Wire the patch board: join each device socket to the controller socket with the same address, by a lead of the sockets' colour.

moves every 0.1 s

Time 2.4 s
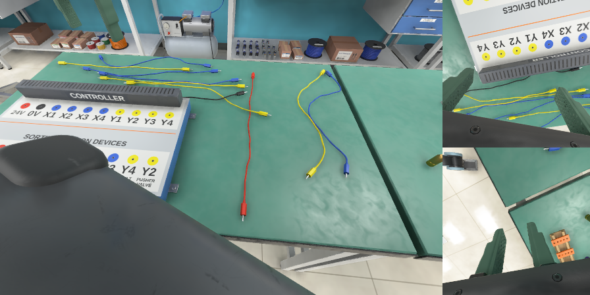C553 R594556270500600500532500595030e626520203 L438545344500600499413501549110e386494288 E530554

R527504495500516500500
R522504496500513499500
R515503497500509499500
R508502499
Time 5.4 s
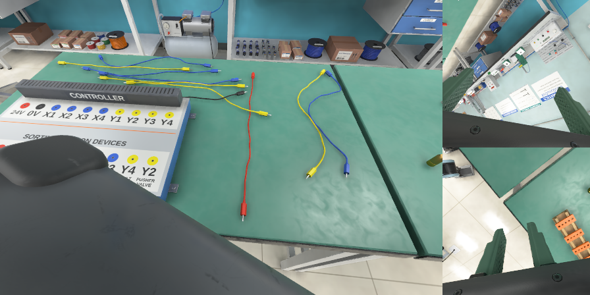C553 R603557269500600500548500588030e628521198 L451518365543534583455428553110e365520278 E530554

L516468504531514504500
L518469498532514505500
L522471492533514507500e498522509
L526474485534515508500e501522512
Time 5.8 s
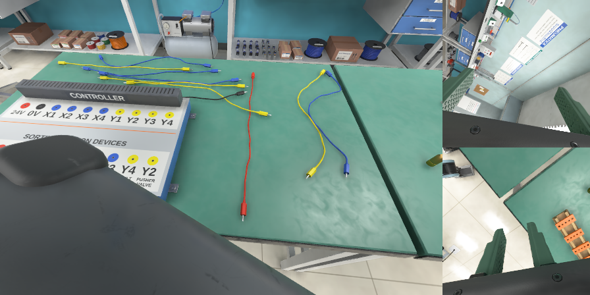C553 R603557269500600500548500588030e628521198 L460503364562494578473405514110e364529281 E530554

L528477478535516508500e502522512
L531481472535517509500e504521514
L533485468534518508500
L534491465533519508500
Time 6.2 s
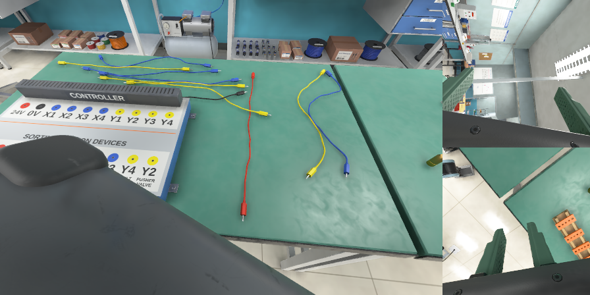C553 R603557269500600500548500588030e628521198 L474495351582470549483406470110e365537287 E530554

L535497462532520508500
L535505462531521509500
Re499500500 L533513462529521511500e517510524
L532521461528521513500e517504524
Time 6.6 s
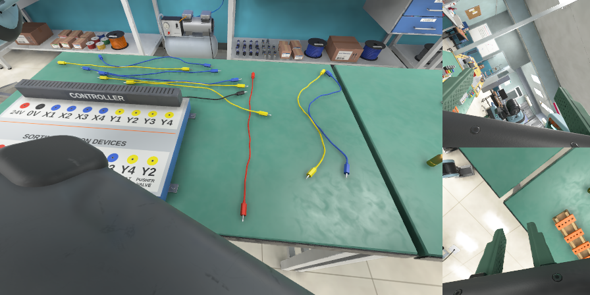C553 R603557269500600500548500588030e628521197 L489498335595470507482425436110e372543297 E530554

L531528460529521514500e518501523
L528536463528520516500e519498522
L523541468527520518500e520496521
L518545473527519519500e521493520
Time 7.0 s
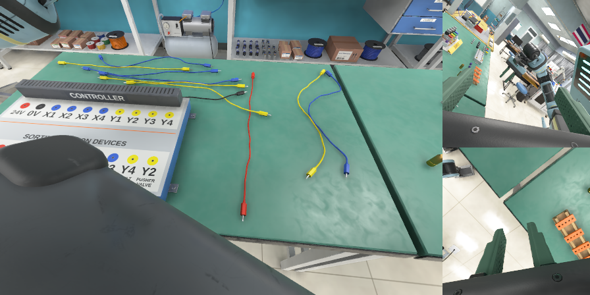C553 R603557269500600500548500588030e628521198 L500514320595500470474452416110e380542307 E530554

L513548479526517520500e521490518
L507548486525516521500e519488516
Re500500499 L502548492524515522500e520486514
L497546498523513523500e519486512
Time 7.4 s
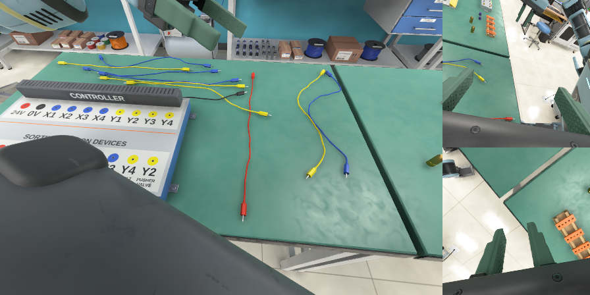C553 R603558269500600500548500588030e627521197 L503536314579543457465475410110e389538314 E530554

L493542504522512523500e518484510
L489537510521510523500e517481508
L486532514519509522500e517482507
L484527516518507521500e514484505
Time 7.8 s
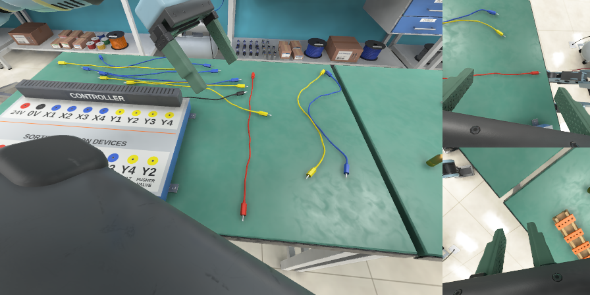C553 R603557269500600500548500588030e627521198 L498551319553578465457489410110e396530318 E530554

L482522519517506521500e514483504
L481516520516505520500e514483503
L481511520514504518500e510484501
L482507519513502517500e510486501
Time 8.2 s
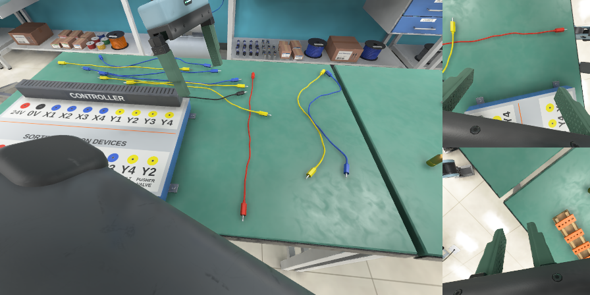C553 R603558269500600500548500588030e627521198 L489558328526595482453496412110e401524319 E530554

L482503517511502515500e509487500
L484502515510501513500e508487499
L486500514508501511500
L489498512507500509500
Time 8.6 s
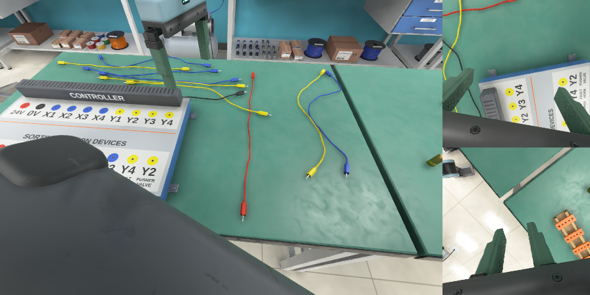C553 R603557269500600500548500588030e627521198 L483558334507600495452499412110e405518319 E530554

L491498509505500507500
L494498506504500505500
L497499503502500503500
L499500501501500502500
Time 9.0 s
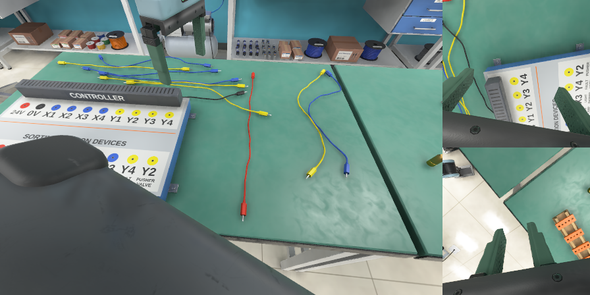C553 R603557269500600500548500588030e627521198 L480557336500600500452500412110e406517319 E530554

hold
hold
R500499500
R500495500e502507504 L500495499e500505503
R500486500e503509507 L500486499e502508506
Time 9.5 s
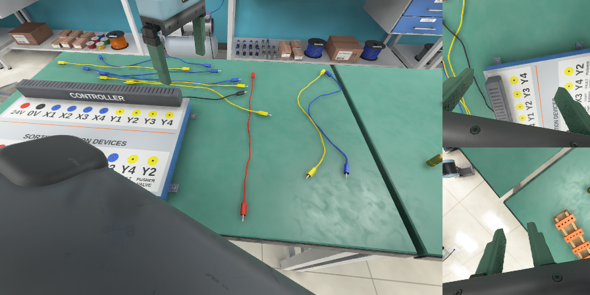C553 R603557269500600500548500588030e628522198 L480557336500600500452500412110e407518320 E530554

R500478500e502505508 L500478500501500499500e504507507
R500472500501501499500e500499509 L500473500e506502506
R500474499e499494507 L499474500e506496504
R500478499e498490504 L500478500e505492502
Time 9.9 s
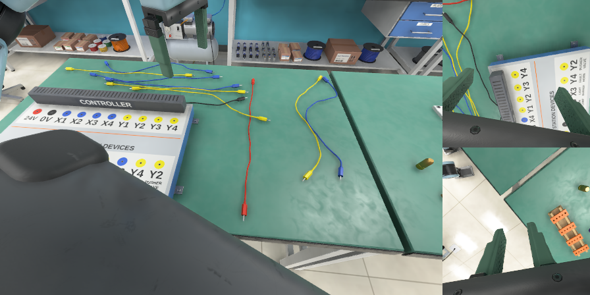C553 R604555272501600502548498587030e630531204 L482555339501600501452501412110e410528325 E530554

R500480500e497489504 L500479500e504490501
R500483500e497490503 L500483500e504492500
R500486500e497492503 L500487500e504495500
R500489501e497494503 L500490500e505498500
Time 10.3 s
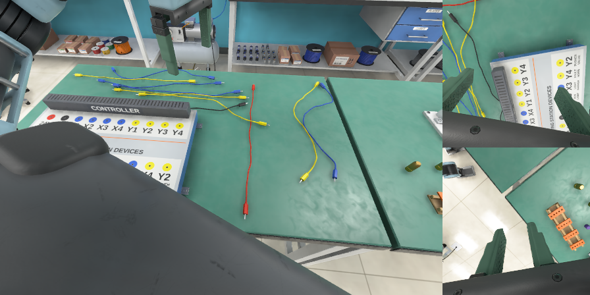C553 R606556275501600501548499587030e630536209 L484556342501600501452501412110e414533328 E530554

R500497501499500501500e497494500 L500496501499500501500e505501499
R501502501e498496499 L501501501e504503499
L501503501
hold
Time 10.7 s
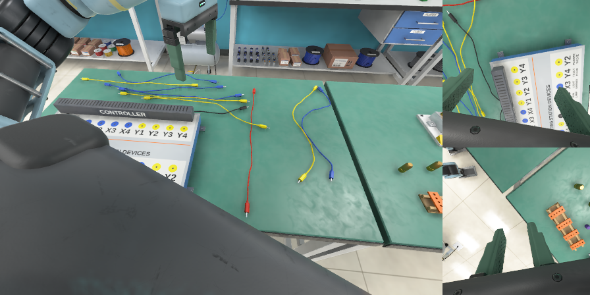C553 R608562278499600500549500587030e631540212 L486562346500600500452500412110e417540331 E530554

hold
hold
E490499
E465497
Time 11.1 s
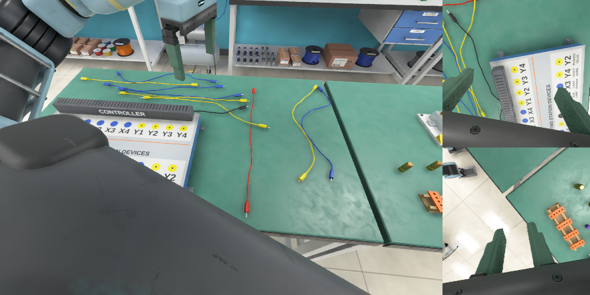C553 R608561279500600500548500588030e631540213 L485561345500600500452500412110e416540330 E529554

E433494
E408492
E402492
E417493
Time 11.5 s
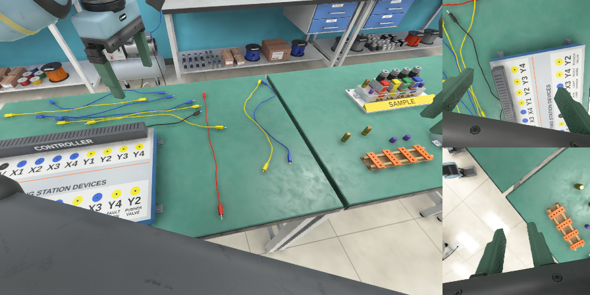C551 R585562311500600500517500599030e629541256 L447562334500600500484500401110e388540297 E510552

E448496
hold
hold
hold
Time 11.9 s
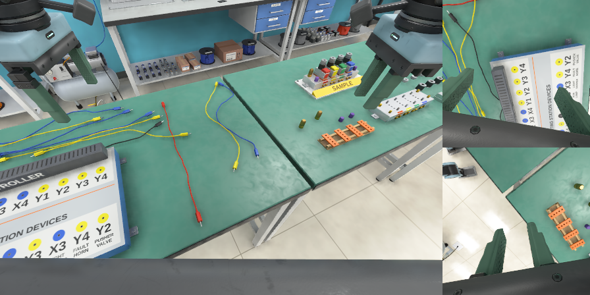C551 R569562325499600500499500600030e622541278 L429562322500600500501500400110e377540276 E500551

hold
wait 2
B501500500
B509500497
B523500492
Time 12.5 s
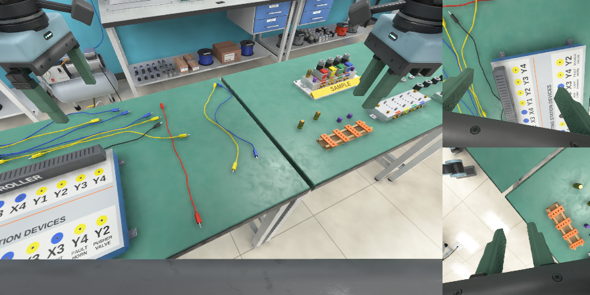C550 R569561325499600501499499600030e622541279 L429562323500600501502501400110e377541275 E500551

B538499487
R500503506 B550499484
B557499482
B558499481
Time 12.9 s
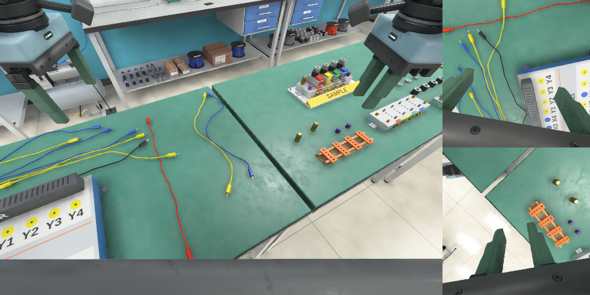C551 R569562325499600500499500600030e621541276 L429562322500600500502500400110e377540271 E500551

B554499482
B546499485
B534499489
B519500493
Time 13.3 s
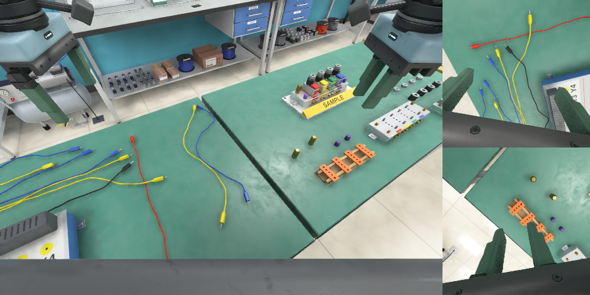C551 R569562325499600500499500600030e622541277 L429562322500600499502499400110e377540273 E500551

hold
hold
hold
hold
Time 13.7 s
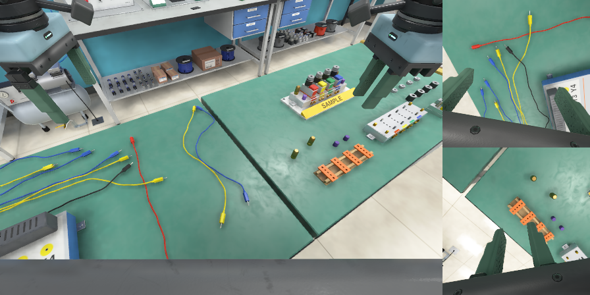C551 R569562325499600500498500600030e622541279 L429562322500600500502500400110e377540276 E500551

hold
hold
hold
hold
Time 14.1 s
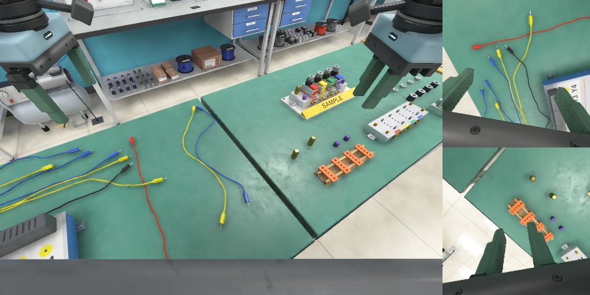C551 R569562325499600500499500600030e622541279 L429562322500600500502500400110e377540276 E500551

hold
hold
R496502498499502499492 L502502504501502501460
R492503496498505498500e497494503 L505503509502505502460e504495503
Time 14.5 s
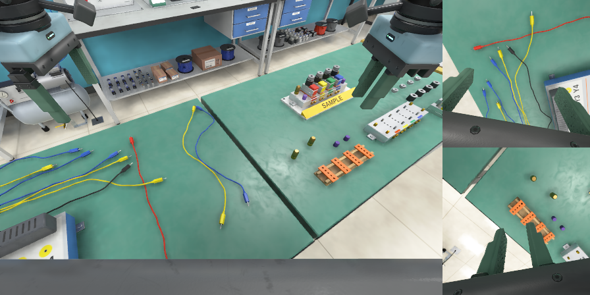C551 R568562324500600500500500600028e621541279 L429562323499600501501501400110e377540276 E500551

R485506493496508497500e494488504 L509506517504509503460e506490505
R479509490495512496500e491484506 L512508525506513503460e510485507
R474511488494514496500e487482508 L514511529506515504460e512485509
R472511487493515495500e485480510 L515511532507516505460e516488511
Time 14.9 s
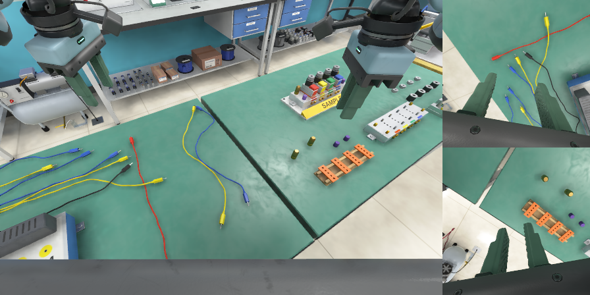C551 R558566320506599491519508598022e617534282 L435567334494599509480508402046e382535279 E500551

R473511486493515495500e482479510 L515511532508517505473
R472511486493515495500e480479510 L516511532508517505500
R472511487493515495500e479481510 L516512531507516505500
R472511487494515495500e478486511 L516511532508516505500
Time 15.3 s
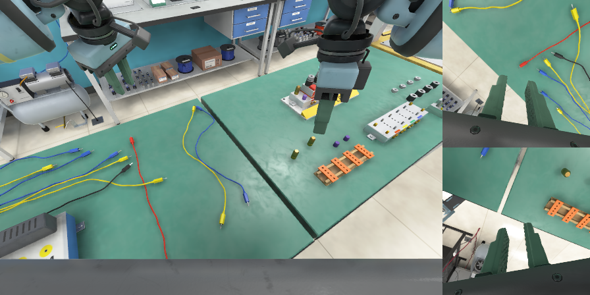C551 R546571314511597479542515590022e609525286 L442571348491597522455516412026e389534285 E500551

R472511486494515495500e478493512 L516512532508517505500
R472511486493516495500 L517510532508517505500
R472511487493516495500 L516510531507516505500
R472511487493515495500 L516510531507516505500
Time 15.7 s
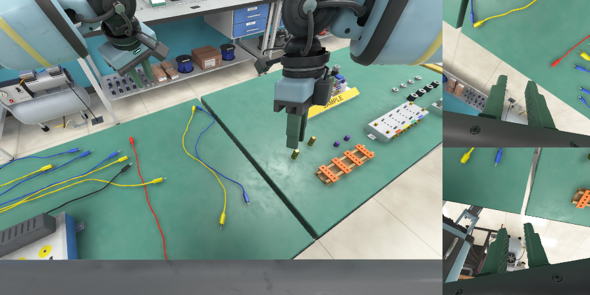C551 R536575308512594468561518577022e599524291 L448575360490594533436520426026e397536290 E500551

R471511487493515495500 L516512531508517505500
R472512487494515495500 L517512530508517505500
R473513487494515495500 L516512530507516505500
R473513488493515495500 L516513529507516505500
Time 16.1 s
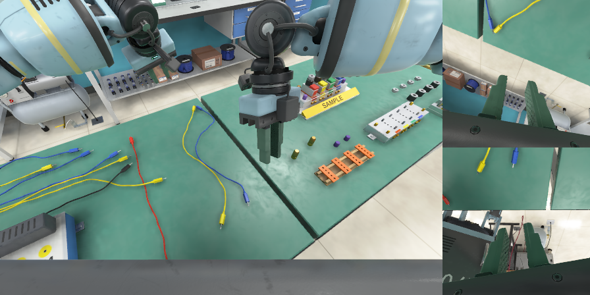C551 R523581302511589456578519560022e589526296 L455580374493589545418521446026e405539294 E500551

R474514489493515495500 L516515528508517505500
R475516489493515495500e481508507 L515516526508517505500
R476517489493515495500e482508506 L514517525507516504500
R477518490494515495500 L514517524507516504500
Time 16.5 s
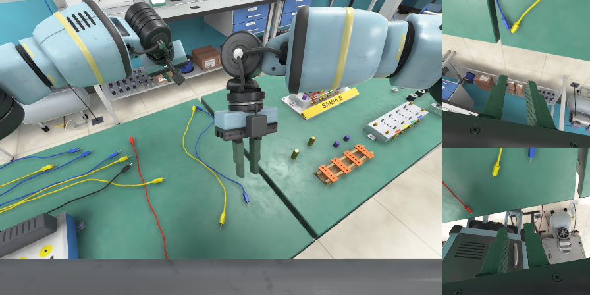C551 R511589297506583444592517535022e580530300 L462589387501582557405518474026e411544297 E500551

R479521491494515495500 L513521521507516505500
R481523492494516495500e491521505 L512523519508517505500
R484526493493516495500 L510527517508517505500
R487530494493515495500 L508530513507516505500
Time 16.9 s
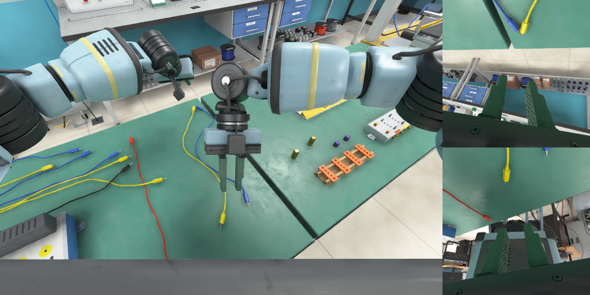C551 R504598293500577436598512514022e575539302 L466598395508577563401513497026e415551298 E500551

R491536496494515495500 L505535507507516505500
R496540499494515495500 L503540503507516505500
R498540500494514495500 L501541500507516504500
R499538501494513495500 L501537499507514504500
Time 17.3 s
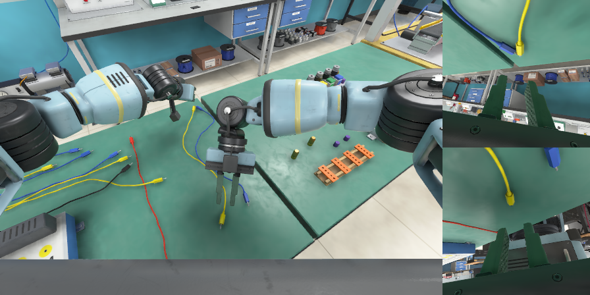C551 R501616292490570430599503489022e574550302 L468616396520570568403504525026e414560297 E500551

R499528501496510497500 L500527500505510503500
R500518500498506498500 L500518500503507502500
R500507500 L501508499
R500502500500501500500
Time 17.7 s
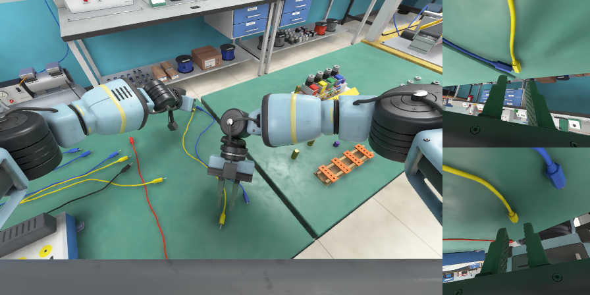C551 R501623293486568428598500481022e574556302 L468623396525568569406500533026e414565296 E500551

hold
hold
R499503498 L502503503
R498506496 L504506505500501500500
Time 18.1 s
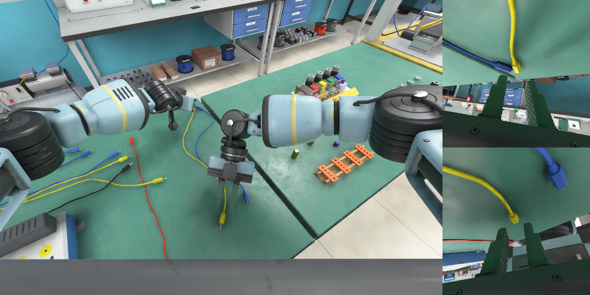C551 R501624292485568428598500480022e574556302 L469624397525568569406500533026e415565296 E500551

R498508494 L505510505499502501500
R498508495500499500500 L504511505
R498509496 L504511504500501500500
R499509497 L502510503
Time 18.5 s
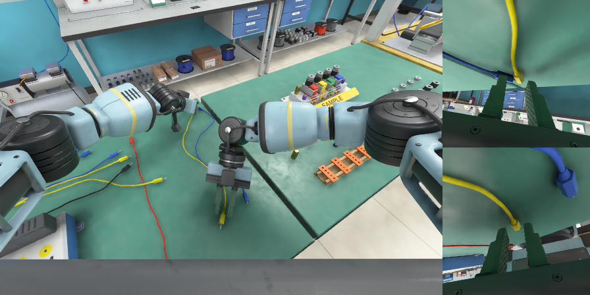C551 R500628290486568428598500481022e573558302 L471629399526569568406500535026e420568297 E500551

R499508497 L501508503
R499507498 L501506502
R500504499 L500504501
hold
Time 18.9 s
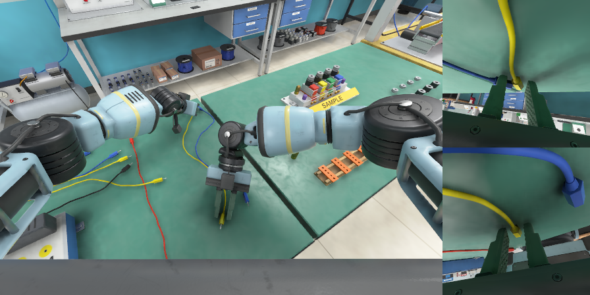C551 R500630289486568428598500481022e572560301 L471631400526569568406500535026e423569297 E500551

L500500500
R500500500500500500478 L500500500500500500474
hold
hold
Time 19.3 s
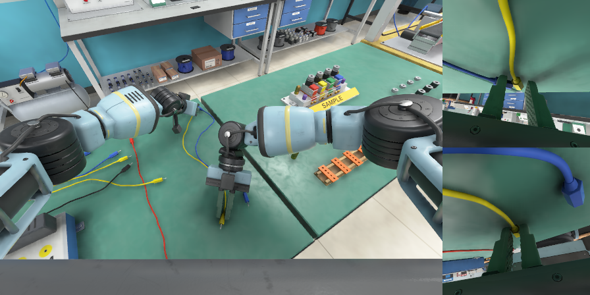C551 R500630289486568428598500481011e572560301 L471631400526568568406500535026e423569297 E500551

L500500500
hold
hold
hold
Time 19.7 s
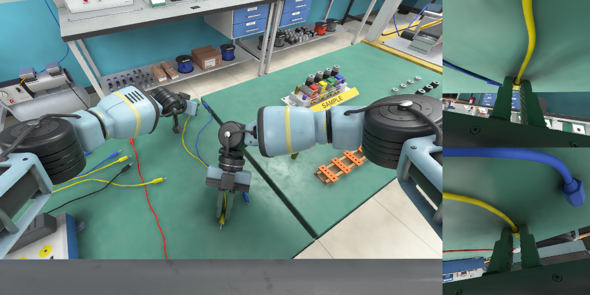C551 R500630289486568428598500481011e572560301 L471631400526568568406500535012e423569297 E500551

hold
hold
hold
hold
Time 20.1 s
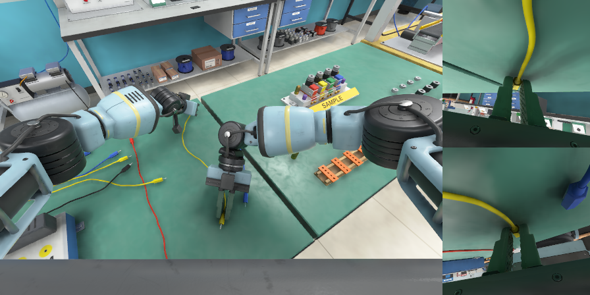C551 R500630289486568428598500481011e572560301 L471631400526568568406500535012e423569297 E500551

hold
hold
hold
hold
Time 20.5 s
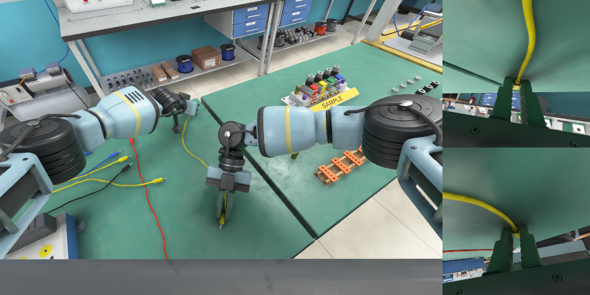C551 R500630289486568428598500481011e572560301 L471631400526568568406500535012e423569297 E500551

hold
hold
hold
hold
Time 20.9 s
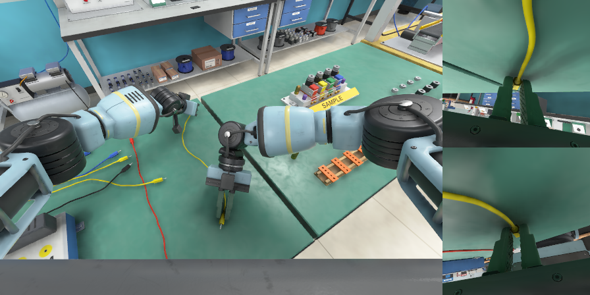C551 R500630289486568428598500481011e572560301 L471631400526568568406500535012e423569297 E500551

hold
hold
hold
R501494502 L500494498
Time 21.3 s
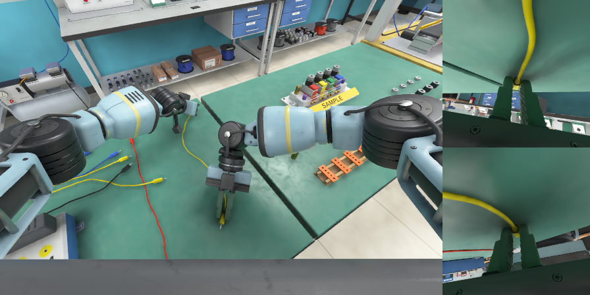C551 R500630289486568428598500481011e572560301 L471631400526568568406500535012e423569297 E500551

R501486504502499501500 L500486496498498498500
R501475505505496503500 L498474494495494495500
R501469505508493504500 L496467493493491492500
R501466507510492505500 L496465492491489491500
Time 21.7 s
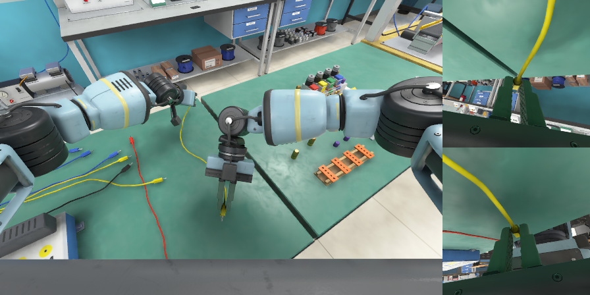C551 R500618292488574434599506489011e575553302 L470619397525571565404511525012e417564297 E500551

R500467507511492506500e508470499 L496467491490487490500
R500469506511492507500 L495468492490487490500
R500468506511492507500 L495467492490487489500
R501470506511492506500 L495470491490487489500
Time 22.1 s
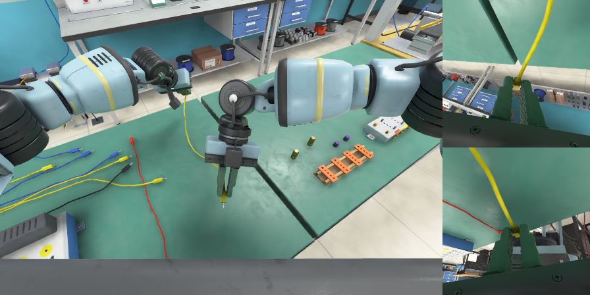C551 R500605295487583446598517503011e579541301 L468605393524577559404528503012e412556297 E500551

R500472508511491506500 L495472490490488490500
R499477510511491506500 L492477487490488490500
R498483511511492506500 L490482485490487490500
R497487511511492506500 L489487483490487490500
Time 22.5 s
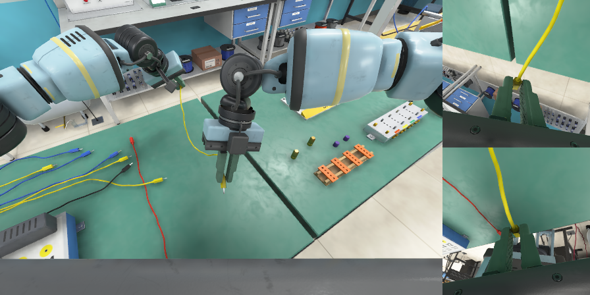C551 R500595299485590458595524519011e581534300 L464596387526582552411541480012e407551295 E500551

R496489513511492506500 L489488482490488489500
R496490514511492506500 L487490481490488489500
R496492514511491507500 L486492480490487490500
R496494514511491507500 L487494479490487490500
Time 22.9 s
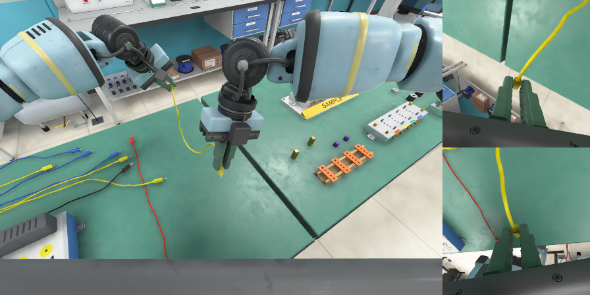C551 R498592305480594471589529536011e583531299 L459591379530584545425549457012e398550292 E500551

R496495515512492506500 L487495478490487490500
R495495515512492506500 L486495478490488490500
R495495515511492506500 L485496478490488489500
R495496515511492506500 L485497478490487489500
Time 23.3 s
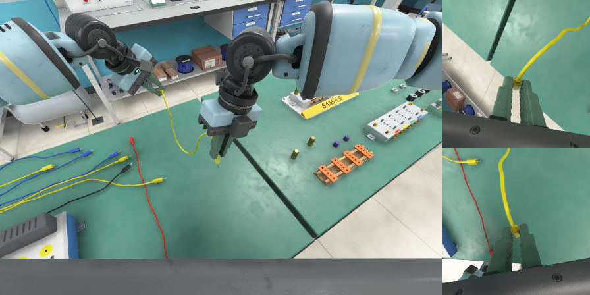C551 R496589311474595485581530551011e584530299 L452589369535585539443552437012e389550286 E500551

R495497516511492507500 L486498477490487490500
R495497516511492507500e505498498 L486498477490488490500e479498483
R495497515511492506500e503499499 L486498477490488490500
R494497515512491506500e504501499 L484497477490487489500
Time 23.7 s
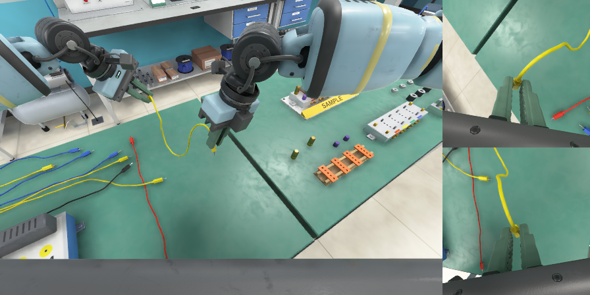C551 R494588318466594497570527566011e586529298 L446588359541585533465549420012e380550278 E500551

R494499515512492506500 L484499476490487489500
R494497516512492507500 L485497477490488490500
R495498516511492507500 L486499477489488490500
R495498516511492506500 L486498477490487490500
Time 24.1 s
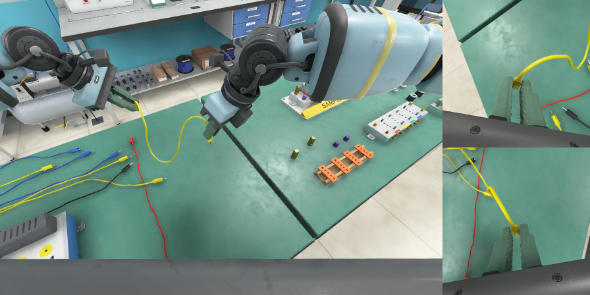C551 R491587325456590508559521578011e589532298 L440587349548582530489539409012e371551269 E500551

R494498515511492506500 L485498477490487490500
R494497515511492506500 L484498477490488489500
R495497515511492506500 L485498477490488489500
R495497515511492507500 L485498477490487490500
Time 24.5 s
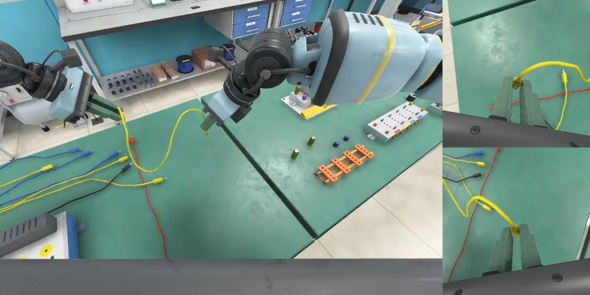C551 R488586332447583516546513588011e591535298 L433586338556578528513525404012e364552258 E500551

R494497515511492507500 L485498478490488490500
R494497514511492506500 L486498479491488490500
R495497513510493505500 L487498481492489491500
R496497510508495504500 L490498485494492493500
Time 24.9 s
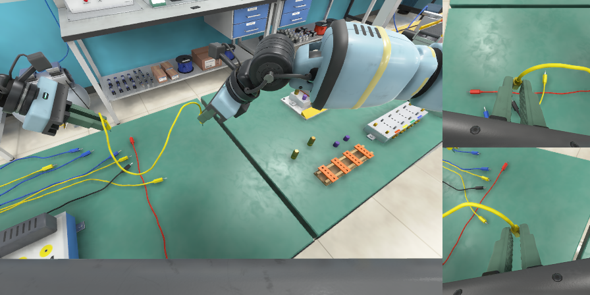C551 R486585338438575522536502593011e592539297 L427585329562574528532509406012e359551246 E500551

R498499506505497503500 L494499491496495496500
L498500496
hold
hold
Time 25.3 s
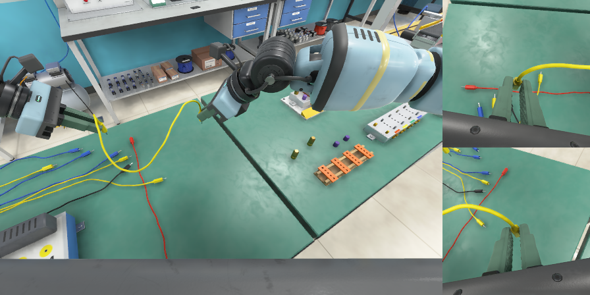C551 R486584339436573523534500594011e593541297 L426585328562573528535506407012e358551243 E500551

R499500500500499500500 L499500500
hold
hold
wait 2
B497503503
